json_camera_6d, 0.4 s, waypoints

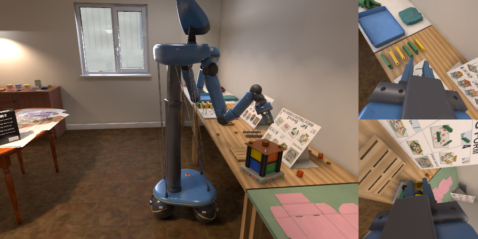R 576 18 1486, 39 92 -3, 82 -36 -45, 23. L 346 -421 2456, 47 43 77, 79 20 -59, 26. Base. Camera 1523, 1 -95 -31
{"right": {"position": [0.576, 0.018, 1.486], "rotation": [0.426, -0.146, 0.893, 0.817, -0.362, -0.449], "gripper": 0.023}, "left": {"position": [0.346, -0.421, 2.456], "rotation": [0.407, -0.880, 0.246, 0.785, 0.199, -0.586], "gripper": 0.026}, "base": [0.000, 0.000, 0.000]}

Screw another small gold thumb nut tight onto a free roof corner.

{"right": {"position": [0.523, 0.034, 1.348], "rotation": [0.236, 0.047, 0.971, 0.930, -0.300, -0.212], "gripper": 0.012}, "left": {"position": [0.346, -0.421, 2.456], "rotation": [0.407, -0.880, 0.246, 0.786, 0.199, -0.586], "gripper": 0.026}, "base": [0.000, 0.000, 0.000]}
